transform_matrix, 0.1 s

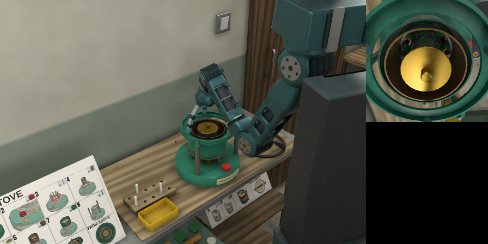R 482 118 230, -2 0 -100, -98 17 2, 148, tips 0 -88 150, 77 44 150, -77 44 150. Base. Camera -667 501 1008, 82 -20 -54, -26 -97 -3
matrix: -0.172 -0.985 -0.015 0.482 -0.985 0.172 0.003 0.118 -0.001 0.016 -1.000 0.230; gripper: 0.148; thumb: 0.000 -0.088 0.150; index: 0.077 0.044 0.150; middle: -0.077 0.044 0.150
base: 0.000 0.000 0.000

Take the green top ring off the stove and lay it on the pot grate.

matrix: -0.173 -0.985 -0.013 0.482 -0.985 0.173 0.005 0.118 -0.002 0.013 -1.000 0.215; index: 0.077 0.045 0.150; middle: -0.077 0.045 0.150
